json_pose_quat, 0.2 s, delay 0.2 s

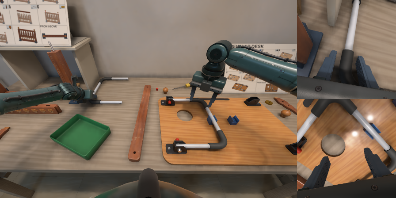R 499 -229 127, 0 0 -100, -55 -83 0, 68. L 663 349 16, 71 -1 -71, 0 -100 2, 39. Base. Head 0 40. Camera 114 0 459, 77 0 -64, 0 -100 0
{"right": {"position": [0.499, -0.229, 0.127], "rotation": [0.001, 0.958, -0.287, -0.002], "gripper": 0.068}, "left": {"position": [0.663, 0.349, 0.016], "rotation": [0.008, 0.924, 0.004, 0.382], "gripper": 0.039}, "base": [0.000, 0.000, 0.000], "head": [0.000, 0.699]}

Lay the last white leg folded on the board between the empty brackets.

{"left": {"position": [0.663, 0.349, 0.017], "gripper": 0.001}}
